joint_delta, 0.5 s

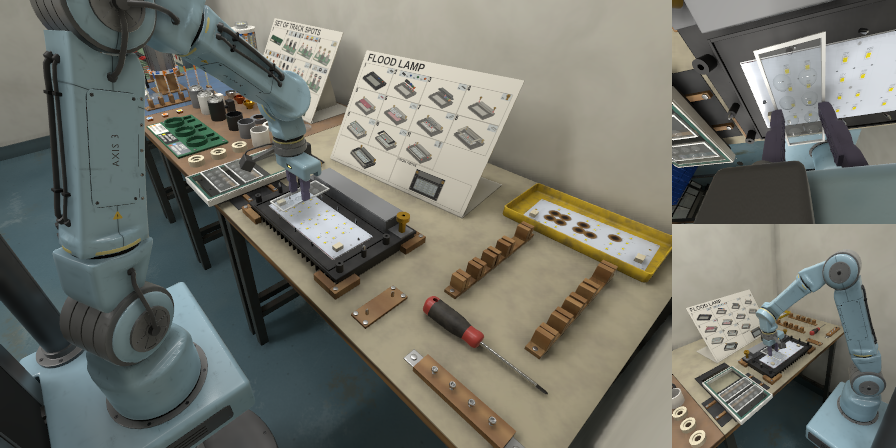R joints -28 15 -12 117 -12 57 -3, 449 121 75, 0 -1 -100, 3 -100 1, 35. Torso joints 337. Base. Camera 99 -479 499, 48 63 -61, 78 -63 -3

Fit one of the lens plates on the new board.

R505506497514512476513465 B500500500
